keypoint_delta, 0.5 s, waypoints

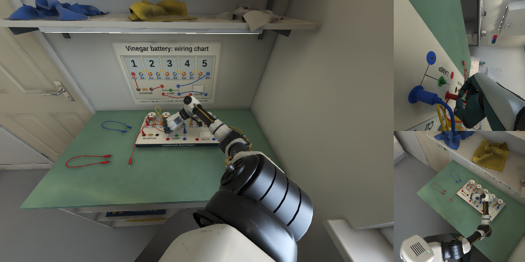R -174 567 570, -66 67 35, -47 0 -88, 0, tips 17 39 106, 19 56 108, 7 44 70, -10 40 62, -21 40 56. Base. Head -52 45. Camera 1483, 1 72 70, 100 -1 0

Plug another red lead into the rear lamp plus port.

R502515499503500504499500496t504522484i505478484m500500495r500501495l500501497 B500500500 E499500
